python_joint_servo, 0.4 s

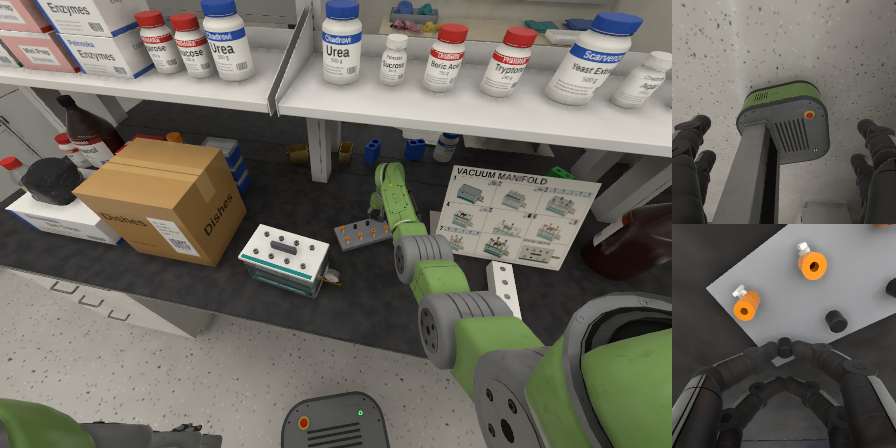R joints 5 41 13 34 151 87 80, 713 -268 940, 25 -9 -97, 33 94 0, 8, tips 18 -11 146, 18 13 146, -18 5 145, -18 -5 145. L joints 84 6 -9 69 147 100 -129, 98 436 694, -7 -28 -96, 97 -26 0, 126, tips 18 74 147, 18 -74 147, -18 -74 147, -18 74 147. Torso joints 842. Base. Head -8 51. Camera 108 -10 1683, 62 -9 -78, -14 -99 0
right.servo_j([0.086, 0.722, 0.222, 0.586, 2.632, 1.514, 1.396])
right.gripper.move(0.008)
right.move_thumb(0.018, -0.011, 0.146)
right.move_index(0.018, 0.013, 0.146)
right.move_middle(-0.018, 0.005, 0.145)
right.move_ring(-0.018, -0.005, 0.145)
left.servo_j([1.460, 0.113, -0.161, 1.200, 2.566, 1.740, -2.246])
left.gripper.move(0.126)
left.move_thumb(0.018, 0.074, 0.147)
left.move_index(0.018, -0.074, 0.147)
left.move_middle(-0.018, -0.074, 0.147)
left.move_ring(-0.018, 0.074, 0.147)
torso.move(0.842)
base.move(0.000, 0.000, 0.000)
head.move(-0.141, 0.898)

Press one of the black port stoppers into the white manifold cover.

right.servo_j([0.085, 0.691, 0.277, 0.620, 2.604, 1.587, 1.364])
right.gripper.move(0.000)
right.move_thumb(0.018, 0.001, 0.141)
right.move_index(0.018, -0.003, 0.139)
right.move_middle(-0.018, -0.008, 0.138)
right.move_ring(-0.018, 0.008, 0.138)
